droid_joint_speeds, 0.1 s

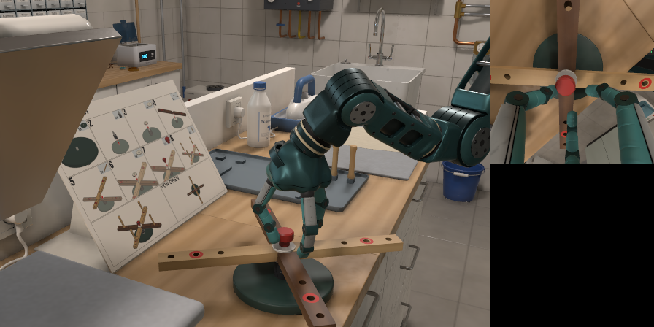R joints -81 31 87 -28 -89 -139, 210 489 103, 0 0 -100, -84 -55 0, 51, tips 0 -33 153, 29 17 152, -29 17 153. Torso joints 742. Base. Camera -285 1013 481, 72 -61 -33, -64 -77 1

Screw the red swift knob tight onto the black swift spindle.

[0.08, -0.11, 0.21, 0.03, -0.06, -0.12, 0.65, 0.000, 0.000, 0.000, 0.000, 0.000, 0.000, 0.000, 0.000, 0.000, 0.000, 0.000, 0.000, 0.00]
